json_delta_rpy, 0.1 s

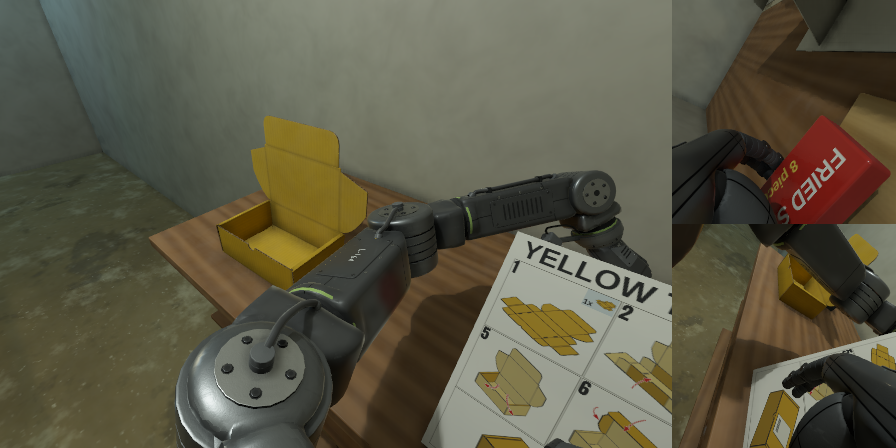R 293 73 962, 0 0 -100, -4 100 0, 81, tips 12 -11 103, 20 89 104, 6 90 105, -8 34 56, -18 33 50. L 653 275 887, 20 6 -98, -30 95 0, 53, tips 13 -9 105, 20 -75 106, 5 -75 105, -8 -34 48, -18 -34 44. Base. Head 69 33. Camera 87 84 1296, 30 78 -55, 93 -36 0

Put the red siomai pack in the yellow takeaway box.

{"left": {"position": {"x": -16.8, "y": 14.1, "z": 6.4}, "rotation": {"roll": 0.2, "pitch": 0.3, "yaw": 3.8}, "grip": 0.47}}
